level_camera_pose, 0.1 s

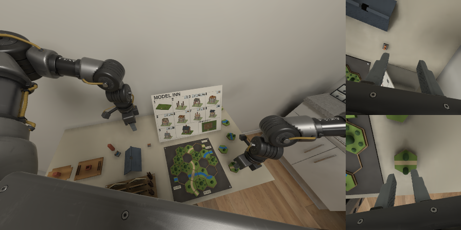R 330 600 176, -1 100 0, 93 0 36, 27. L -207 496 350, 0 100 0, -36 0 93, 51. Base. Head 9 50. Camera 672, 0 77 64, 100 0 0
R582650294499600500593500536027 L448624338500600500464500593051 B500500500 E500500

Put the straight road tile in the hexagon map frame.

R583650294499600500593500536027 E499500
